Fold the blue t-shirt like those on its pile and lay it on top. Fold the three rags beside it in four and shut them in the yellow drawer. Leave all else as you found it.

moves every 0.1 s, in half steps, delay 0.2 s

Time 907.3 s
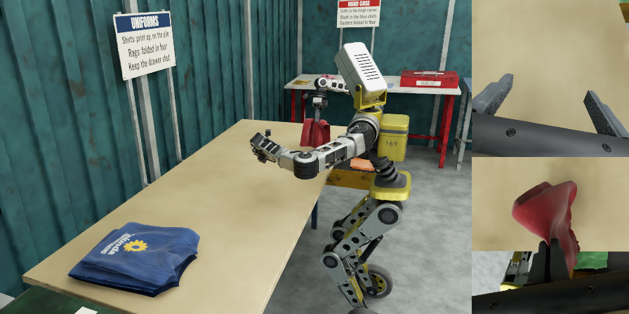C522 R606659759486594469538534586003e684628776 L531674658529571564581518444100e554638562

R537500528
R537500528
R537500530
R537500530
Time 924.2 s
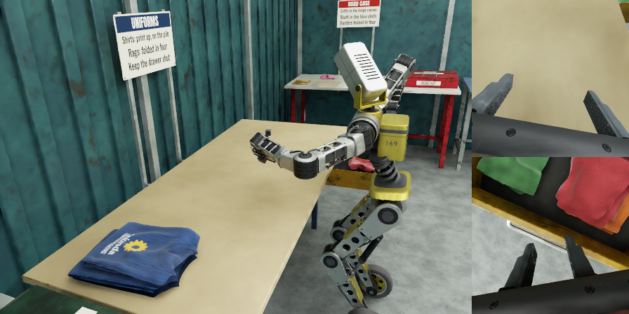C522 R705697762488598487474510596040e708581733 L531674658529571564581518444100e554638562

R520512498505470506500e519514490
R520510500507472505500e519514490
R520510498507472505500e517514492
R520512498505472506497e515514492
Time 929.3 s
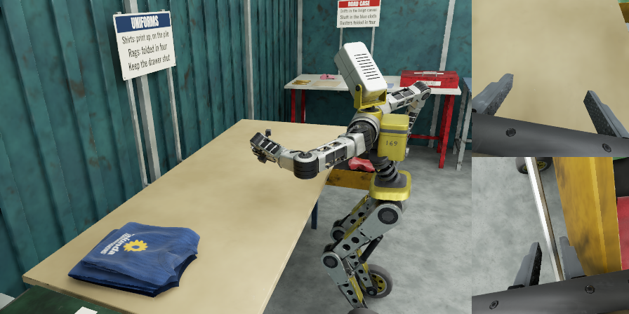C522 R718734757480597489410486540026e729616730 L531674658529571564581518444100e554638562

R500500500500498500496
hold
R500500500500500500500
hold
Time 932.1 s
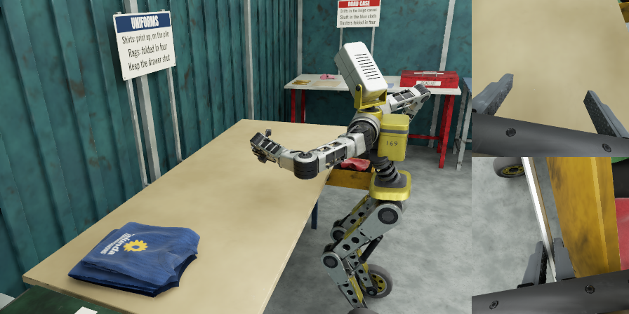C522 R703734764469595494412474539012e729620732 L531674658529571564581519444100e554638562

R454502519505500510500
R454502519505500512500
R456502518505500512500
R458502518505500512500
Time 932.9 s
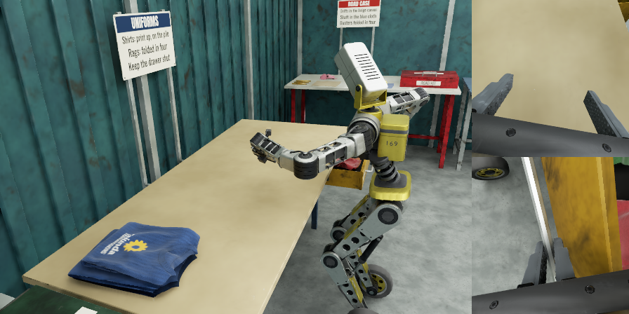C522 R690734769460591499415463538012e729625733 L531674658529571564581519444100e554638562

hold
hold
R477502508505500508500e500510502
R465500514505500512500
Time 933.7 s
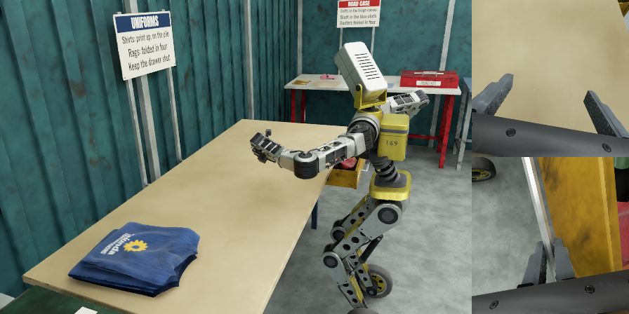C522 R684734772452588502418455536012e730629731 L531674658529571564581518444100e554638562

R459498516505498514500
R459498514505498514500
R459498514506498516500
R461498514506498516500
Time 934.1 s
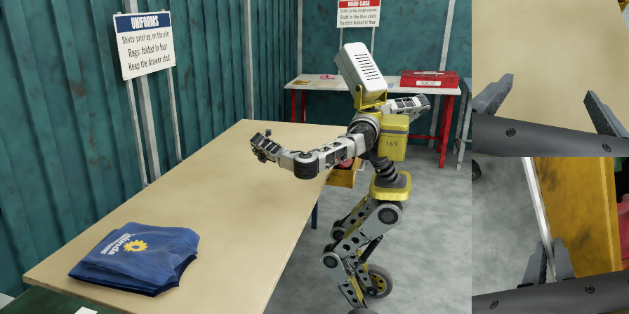C522 R678734775446584505422447535012e731634729 L531674658529571564581519444100e554638562

R461498514507498513500
R461496514507500513500
R461496514505500514500
R459496514505498514500
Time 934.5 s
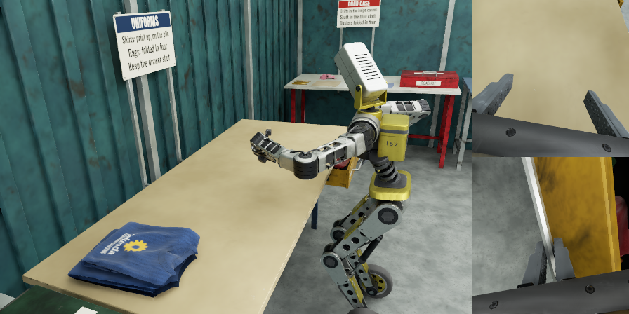C522 R673734777439579509427440532012e731640727 L531674658529571564581519444100e554638562

R459496514505498514500e495540490
R459496514505498514500e495542488
R461496514505498512500
R461496514
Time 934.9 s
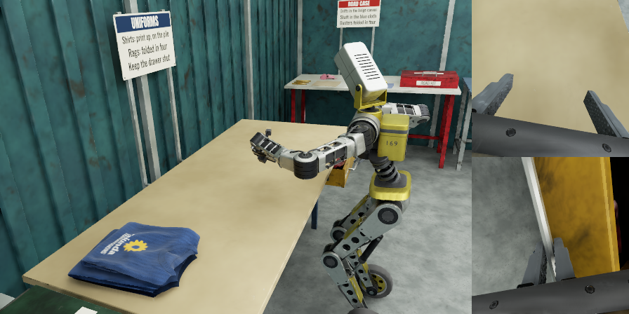C522 R668734779433574511432434530012e731647725 L531674658529571564581519444100e554638562

R461496514503498506500
R459494514503498506500
R459494514503500506500
R461494514505500506500
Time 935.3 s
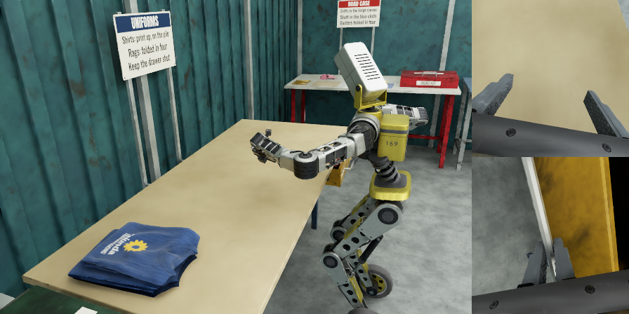C522 R663734782431572511433432530012e729649727 L531674658529571564581519444100e554638562

R471494509503498506500
hold
hold
R484494504
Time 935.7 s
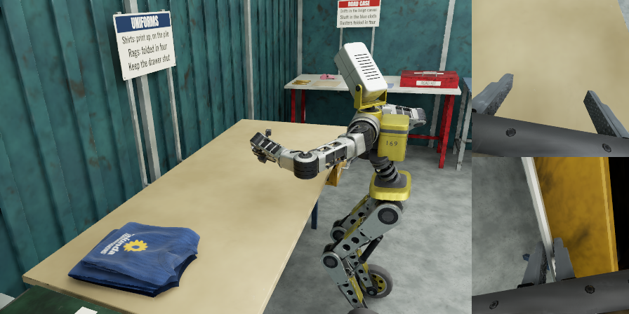C522 R659734783430571512434430529012e729651729 L531674658529571564581519444100e554638562

R482494504
R479494506
R477494506
R477494506
R479494506
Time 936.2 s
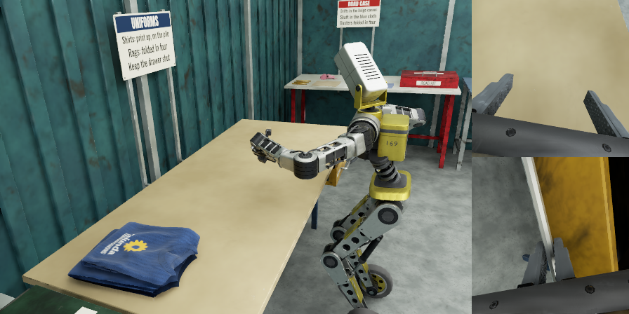C522 R658734784430571512434430529012e728651730 L531674658529571564581519444100e554638562

R477494506
R477494506
R477494506
R478494504502498504500
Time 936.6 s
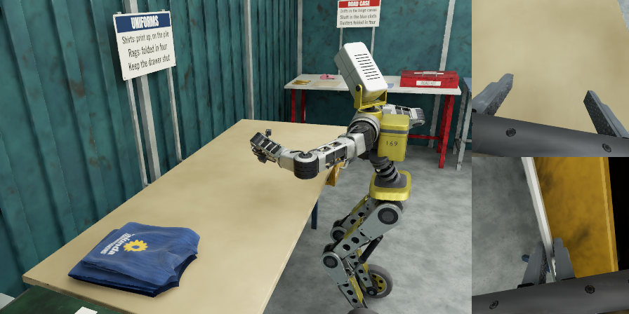C522 R656734784430571512434430529012e728651731 L531674658529571564581519444100e554638562

R476494504
R477494506
R477492506
R476492504
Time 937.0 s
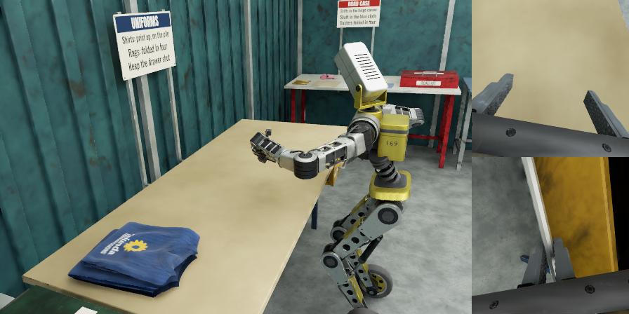C522 R655734785430570512435430529012e727651732 L531674658529571564581519444100e554638562

R476492504
R473492507503498506500
R471492507
R498498498500500502500
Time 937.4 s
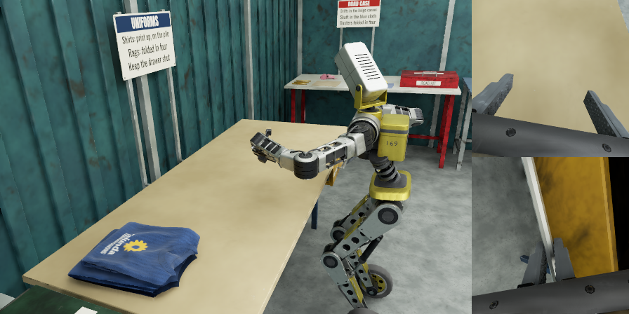C522 R654734785430570512435430529012e727651733 L531674658529571564581519444100e554638562

hold
hold
hold
R496496498 L500500502
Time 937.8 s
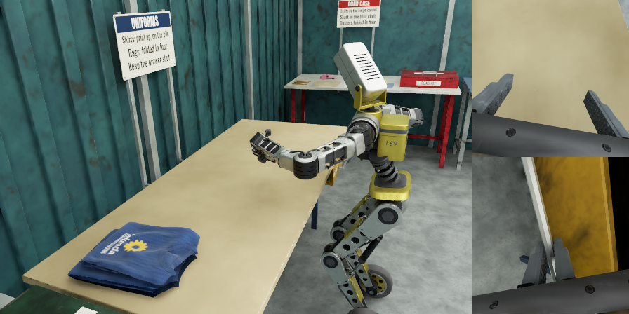C522 R654734785430570512435430529012e727652732 L531674658529571564581518444100e554638562

hold
R496494496502498504503 L500500500
hold
R500496498500500502506
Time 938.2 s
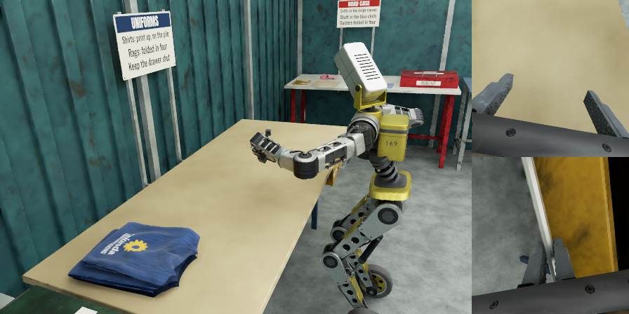C522 R654733785429569512435429528015e727652731 L531674659529571564581518444100e554638562

R498498500 L500500498
R500500500500500500507
hold
hold
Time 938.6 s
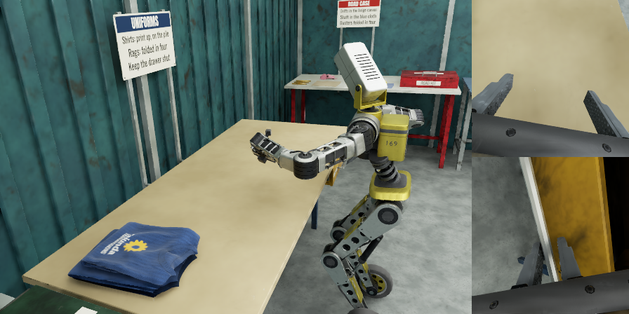C522 R654733785428569512436428528028e727653731 L531674658529571564581518444100e554638562

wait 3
R512488499 L501492492496500502500
R524478496 L500486484494500505500
R530472495 L502482480492500505500
R528472495498500500503 L502482482492498505500
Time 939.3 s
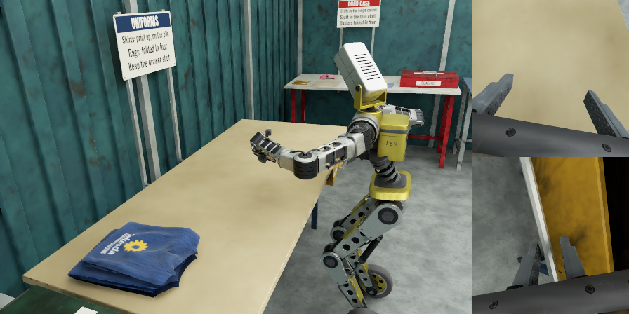C522 R655731785429569512436429528028e728651729 L531673657528572563580518444100e554637561

R526476495494506497500 L502482482493500507500
R526478495487514493506 L502482480493500507500
R524478496483518492500 L502482480491500507500
R524478496483518492509 L502484480490500505500
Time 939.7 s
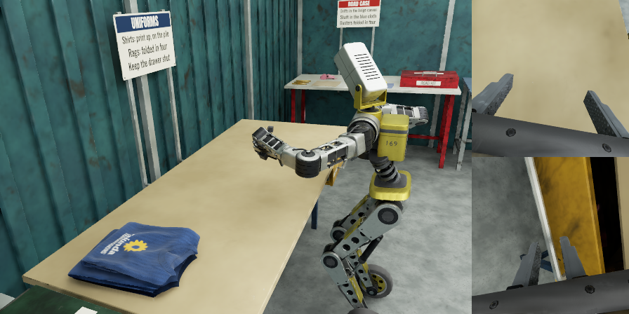C522 R662726783430571512436431532028e731644726 L532669653524577559580519443100e556635559

R524478496483518492500e503446508 L502484480490500505500
R523480494483516492503e501446510 L502484480493500507500
R523480494483516492500 L502482482493500507500
R524478496485518491500 L502482482490500505500
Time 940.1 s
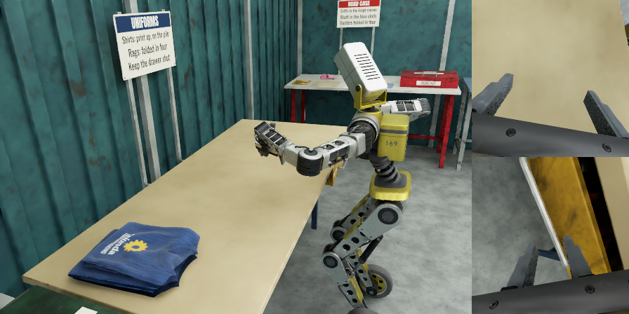C522 R667721782437576512437440550040e731633728 L532665649520582554579519442100e557633557

R523474494485518491500 L502480480491500507500
R523472492483518490504 L502480476491498507500
R523472494483518488500 L502480476490498505500
R521472494485516487500 L502480478490500505500
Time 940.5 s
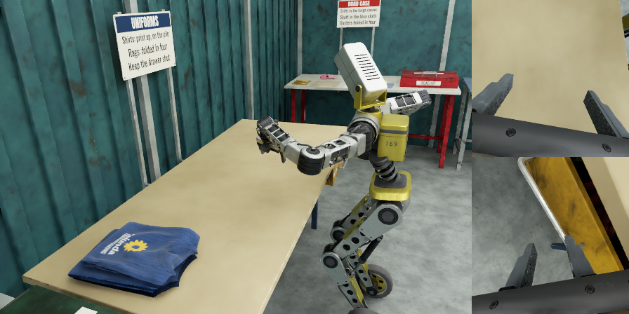C522 R672716781443582510441451564044e731622729 L533661644516586549578519441100e558631556

R521470494485516487500 L502480478491500507500
R521470492485518487504 L504480476491500507500
R521470494485518487500 L504478476490500505500
R521470494485518489500e479450506 L502478478490500505500
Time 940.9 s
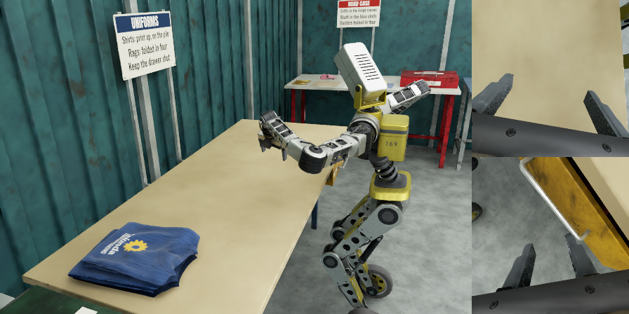C522 R677709780453588507446465577048e727609730 L533657639511590543578518440100e559629555

R521470494485518489500 L502480478491498507500
R519472492485516489500 L502482478490498505500
R512482495491510493500 L501488486494500503500
R506494499498504496503
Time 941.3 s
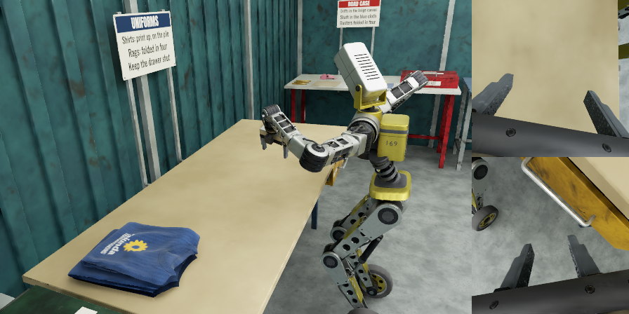C522 R681703778461592502455479587048e723599731 L534652634507593536578518440100e560627554

R502500500500500500500
R500502500
hold
hold
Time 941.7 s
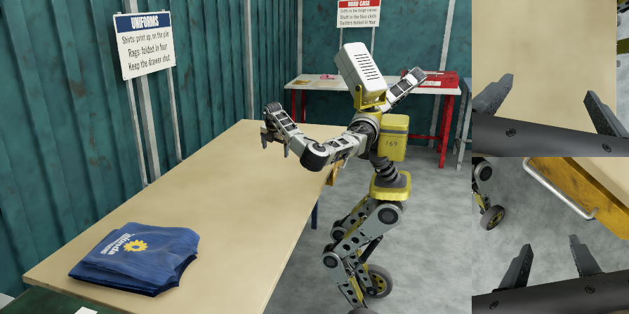C522 R683701777463593501457482589051e722598731 L534651633506594535577517439100e560627554

hold
hold
hold
L502500500
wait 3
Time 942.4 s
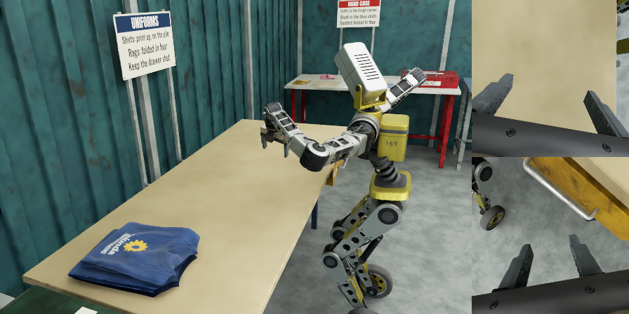C522 R683701778463593501457482588051e722598731 L534651633507594535577517439100e560627554

hold
hold
hold
hold
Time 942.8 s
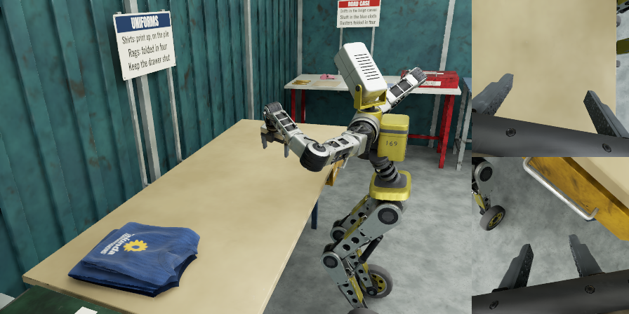C522 R682701778463593501457482588051e722598731 L534651633507594535577517439100e560627554

hold
hold
hold
hold
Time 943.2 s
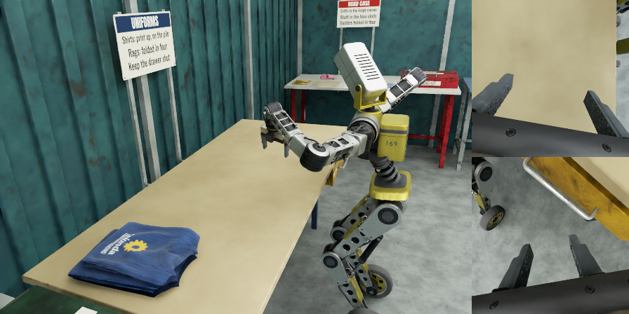C522 R682701778463593501457482588051e722598731 L534651633507594535577517439100e560627554

done
